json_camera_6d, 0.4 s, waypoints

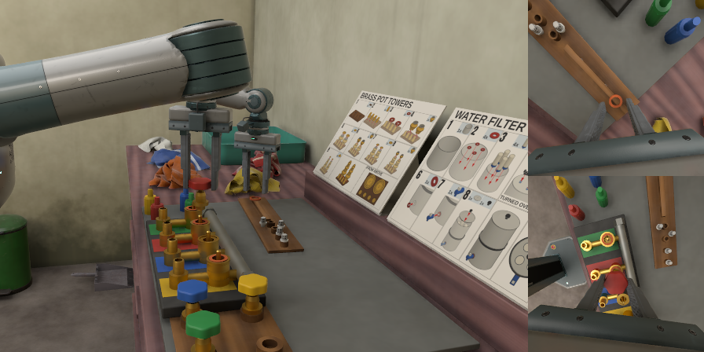R -139 16 1059, -4 97 24, 99 6 -9, 50. L -25 35 1436, -4 97 25, -93 -12 34, 48. Base. Camera 1277, 4 -97 -25
{"right": {"position": [-0.139, 0.016, 1.059], "rotation": [0.103, -0.240, 0.965, 0.994, 0.063, -0.091], "gripper": 0.050}, "left": {"position": [-0.025, 0.035, 1.436], "rotation": [-0.356, 0.218, -0.909, -0.934, -0.124, 0.336], "gripper": 0.048}, "base": [0.000, 0.000, 0.000]}

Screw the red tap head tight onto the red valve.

{"right": {"position": [-0.141, 0.023, 1.063], "rotation": [0.090, -0.241, 0.966, 0.995, 0.060, -0.077], "gripper": 0.040}, "left": {"position": [-0.025, 0.035, 1.436], "rotation": [-0.356, 0.219, -0.908, -0.934, -0.124, 0.336], "gripper": 0.048}, "base": [0.000, 0.000, 0.000]}
